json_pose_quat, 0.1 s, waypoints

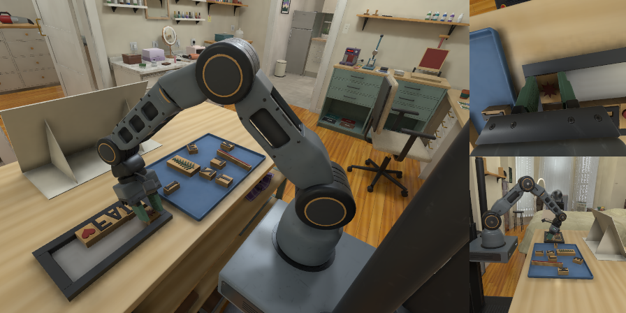R 428 180 879, -43 -2 -90, -2 100 -1, 35. Base. Camera 29 413 1351, 45 -71 -55, -81 -58 8
{"arm": {"position": [0.428, 0.180, 0.879], "rotation": [0.221, 0.007, -0.975, 0.007], "gripper": 0.035}, "base": [0.000, 0.000, 0.000]}

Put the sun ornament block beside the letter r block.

{"arm": {"rotation": [0.216, 0.006, -0.976, 0.007], "gripper": 0.040}}
